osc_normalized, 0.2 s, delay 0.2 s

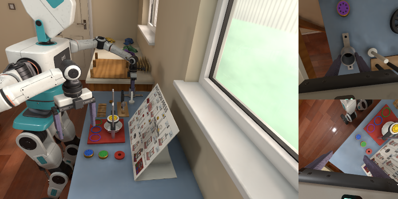R 339 -390 267, 0 0 -100, 73 69 0, 128. L 507 411 61, 0 0 -100, 18 -98 0, 54. Base. Camera 596 -1013 786, 4 87 -49, 100 1 9

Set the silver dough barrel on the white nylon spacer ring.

[0.000, 0.000, 0.000, 0.000, 0.000, 0.000, -1.00, -0.003, -0.021, 0.125, -0.001, -0.003, -0.014, 0.32, 0.000, 0.000, 0.000]
